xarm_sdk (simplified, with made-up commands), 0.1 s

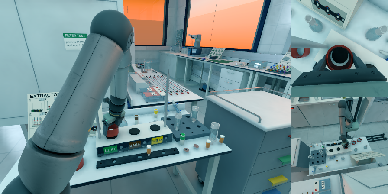R 493 -153 114, 27 21 -94, 61 -79 0, 76. Base. Camera -201 -156 569, 90 -25 -36, -26 -97 1
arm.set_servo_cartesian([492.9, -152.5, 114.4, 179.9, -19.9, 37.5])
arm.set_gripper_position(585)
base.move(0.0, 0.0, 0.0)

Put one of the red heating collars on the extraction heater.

arm.set_servo_cartesian([494.5, -152.4, 112.3, 179.9, -19.9, 37.5])
arm.set_gripper_position(507)
